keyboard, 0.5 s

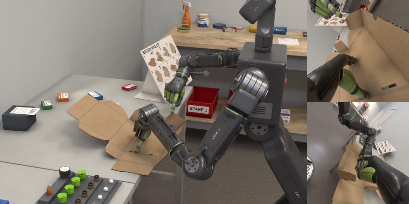R 104 744 1835, -16 98 -12, -41 -17 -90, 0, tips 33 78 94, 29 110 122, 5 40 64, -10 38 59, -22 37 54. L -45 842 1671, -36 93 8, -17 2 -98, 96, tips 15 12 122, 21 -108 123, 4 -106 125, -12 -107 122, -28 -105 102. Base. Camera 1704, 0 36 93, 100 -1 0

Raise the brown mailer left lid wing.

R> a60 r32 s31 i12 q2 j9 L> a1 x6
